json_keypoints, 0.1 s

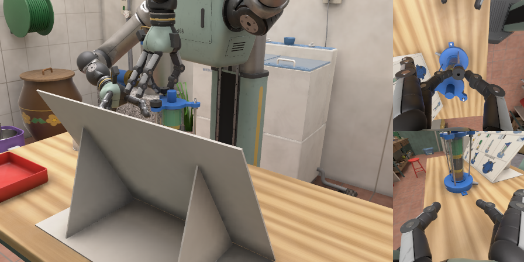R 433 92 95, 6 94 -35, 100 -6 0, 70, tips 0 -45 145, 23 101 130, 0 43 147, -23 102 129. L 430 245 213, -1 0 -100, -100 0 1, 21, tips 0 20 144, 23 -89 140, 0 -19 146, -23 -85 142. Camera 969 977 438, -62 -70 -35, -75 66 2
{"right": {"points": [425.5, -19.9, 136.5, 387.8, 95.3, 94.6, 477.9, 89.5, 94.9], "thumb": [0.0, -45.1, 145.1], "index": [23.0, 101.4, 130.3], "middle": [0.0, 42.9, 146.9], "ring": [-23.0, 102.4, 129.4]}, "left": {"points": [430.5, 244.4, 332.7, 409.0, 244.9, 212.9, 450.3, 244.7, 212.6], "thumb": [0.0, 20.5, 144.4], "index": [23.0, -88.8, 140.2], "middle": [0.0, -18.6, 146.0], "ring": [-23.0, -85.4, 141.7]}}

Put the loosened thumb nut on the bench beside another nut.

{"right": {"points": [425.5, -19.9, 136.5, 387.8, 95.3, 94.6, 478.0, 89.4, 94.9], "thumb": [0.0, -45.4, 145.0], "index": [23.0, 102.9, 128.8], "middle": [0.0, 43.2, 146.9], "ring": [-23.0, 102.5, 129.6]}, "left": {"points": [430.7, 244.5, 338.1, 416.6, 245.0, 218.2, 443.2, 244.8, 218.0], "thumb": [0.0, 8.2, 140.1], "index": [23.0, -89.3, 140.0], "middle": [0.0, -1.4, 139.8], "ring": [-23.0, -81.8, 143.6]}}
